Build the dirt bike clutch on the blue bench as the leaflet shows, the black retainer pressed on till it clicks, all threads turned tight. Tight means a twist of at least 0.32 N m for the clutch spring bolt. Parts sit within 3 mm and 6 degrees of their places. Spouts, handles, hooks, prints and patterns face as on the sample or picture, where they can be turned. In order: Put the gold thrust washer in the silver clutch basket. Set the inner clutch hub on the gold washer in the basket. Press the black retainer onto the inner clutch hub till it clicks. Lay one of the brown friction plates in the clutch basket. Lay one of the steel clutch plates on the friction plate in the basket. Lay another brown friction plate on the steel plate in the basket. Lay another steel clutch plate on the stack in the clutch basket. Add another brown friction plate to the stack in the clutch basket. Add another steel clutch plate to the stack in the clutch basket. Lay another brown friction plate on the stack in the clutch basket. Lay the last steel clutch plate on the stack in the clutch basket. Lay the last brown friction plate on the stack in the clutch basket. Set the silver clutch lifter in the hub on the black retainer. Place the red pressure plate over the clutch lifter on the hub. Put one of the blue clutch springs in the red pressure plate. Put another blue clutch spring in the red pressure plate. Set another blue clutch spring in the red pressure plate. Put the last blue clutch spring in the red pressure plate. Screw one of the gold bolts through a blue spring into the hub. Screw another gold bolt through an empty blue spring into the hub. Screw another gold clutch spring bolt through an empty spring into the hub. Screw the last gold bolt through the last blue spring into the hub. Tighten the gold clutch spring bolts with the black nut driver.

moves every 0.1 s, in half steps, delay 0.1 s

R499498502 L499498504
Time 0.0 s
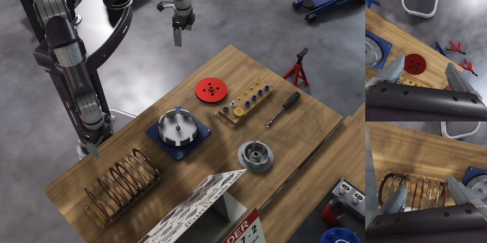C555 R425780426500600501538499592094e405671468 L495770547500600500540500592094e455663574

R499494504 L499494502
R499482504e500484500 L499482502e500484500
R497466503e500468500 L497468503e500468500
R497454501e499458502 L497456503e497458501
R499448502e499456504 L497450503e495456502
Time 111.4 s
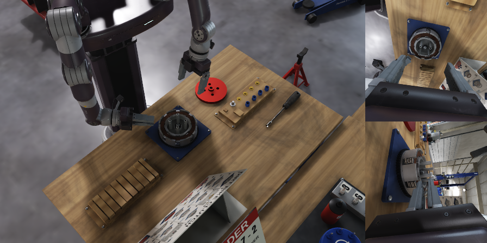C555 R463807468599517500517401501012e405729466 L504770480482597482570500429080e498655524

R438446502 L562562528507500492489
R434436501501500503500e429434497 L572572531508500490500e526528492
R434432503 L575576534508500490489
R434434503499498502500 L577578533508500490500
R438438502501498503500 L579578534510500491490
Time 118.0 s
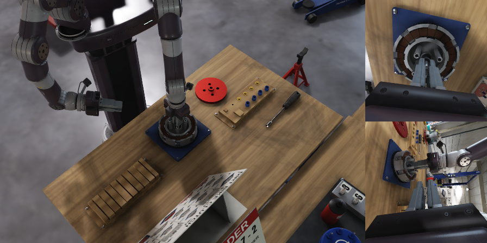C555 R437783467598521500521402499012e379703466 L488811467500600500570500429010e484692500

L501510503
L501510503
L501508503
L501498503
hold
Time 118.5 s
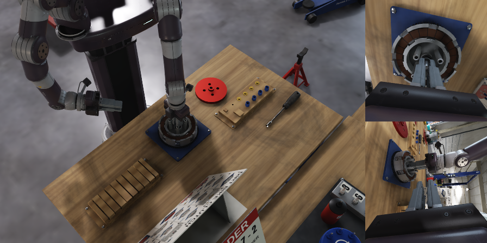C555 R437783467598520500520402499012e379703466 L488812467500600500570500429010e484693500

hold
hold
hold
hold
L499498502500500500514
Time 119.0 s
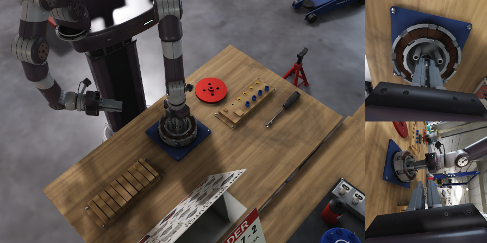C555 R437783467598520500520402499012e379703466 L488812467500600500570500429010e484693500

hold
hold
hold
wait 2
L501486503
L501472503
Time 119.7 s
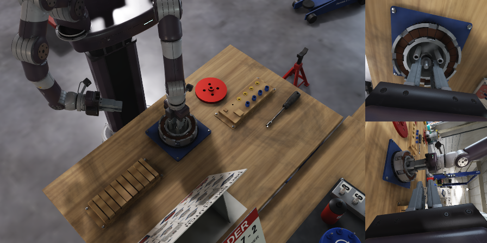C555 R437783467598520500520402499012e379703466 L488812467500600500570500429024e484692500

L501456504
L501446504
L499452502
L499466502
L501482503
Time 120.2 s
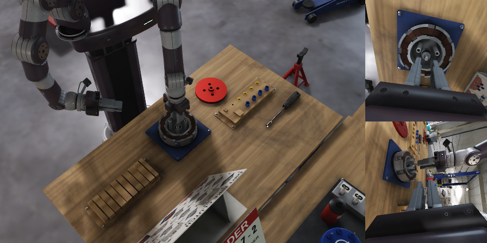C555 R437783467598520500520402499012e379703466 L488801467500600500570500429024e484682502

hold
L501498503
hold
B499500500
B492496500
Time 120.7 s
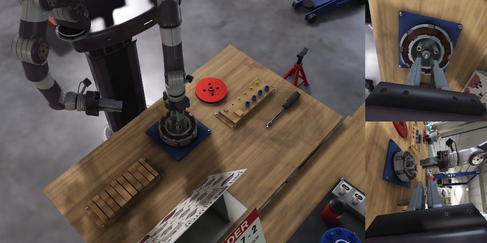C555 R437783467598520500520402499012e379703466 L488799467500600500570500429024e484682502

B479488501
B465481502
L487494508499500497500 B457476502
B455475502
L497498501 B458477502
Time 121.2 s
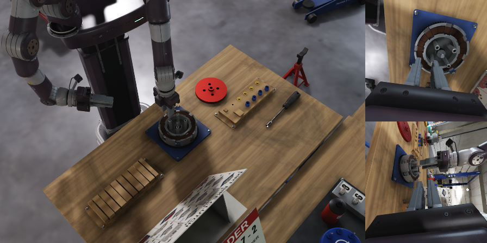C555 R421783476598520500520402500012e360703475 L472799475500600500571500429024e465681512

B467483501
B482490501
hold
hold
hold
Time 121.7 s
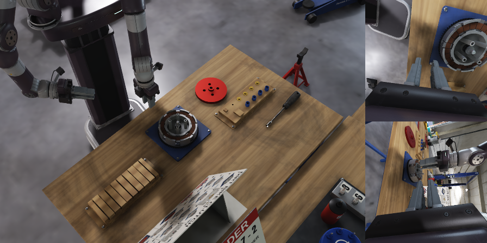C555 R410783481598520501520402500012e352703479 L461799481500600500571499430024e457682517

hold
hold
hold
hold
hold
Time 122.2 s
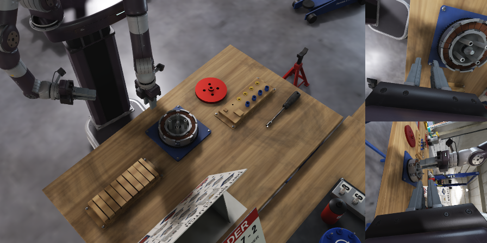C555 R410783481598520501520402500012e352703479 L461799481500600500571500430024e456682517

hold
hold
L513502513
L531508526500498500503
L557516538500496500500
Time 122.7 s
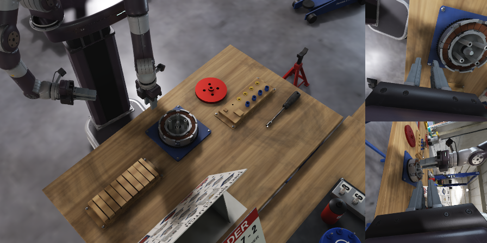C555 R410783481598520501520402499012e352703479 L463800482500600500571500430026e459682517

L575522547500494500503
L585526555500494500500
L590526558500494500500
L590526558500494500500
L588526558501494498505
